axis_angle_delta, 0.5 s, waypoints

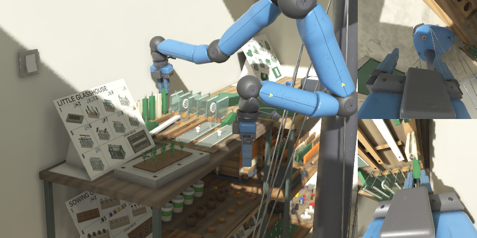R 550 -582 150, -11 -23 -97, 91 -42 0, 19. L 212 251 134, 0 0 -100, 0 -100 0, 94. Base. Camera 301 1917 734, 7 -96 -28, -100 -7 1

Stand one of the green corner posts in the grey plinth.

right position: 0.0 0.0 1.9; gripper: 0.0
left position: 0.0 0.0 0.0
base: 0.0 0.0 0.0
